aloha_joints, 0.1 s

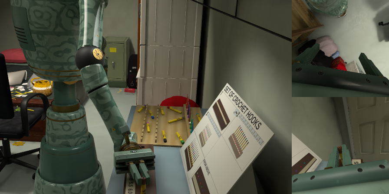R joints -33 32 8 44 -24 -83 -1, -136 -746 100, -39 -92 -1, -92 39 0, 11. L joints -6 3 -8 109 46 -125 53, 300 211 83, 0 0 -100, 0 100 0, 110. Torso joints 500. Base. Camera -597 -1326 566, 59 74 -31, 78 -62 2
[-0.113, 0.053, -0.143, 1.900, 0.798, -2.182, 0.921, 1.00, -0.579, 0.561, 0.142, 0.759, -0.421, -1.443, -0.025, 0.10, 0.500, 0.000, 0.000, 0.000]

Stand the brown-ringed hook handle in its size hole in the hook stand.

[-0.113, 0.053, -0.144, 1.900, 0.798, -2.182, 0.921, 1.00, -0.577, 0.562, 0.141, 0.756, -0.422, -1.442, -0.025, 0.22, 0.500, 0.000, 0.000, 0.000]
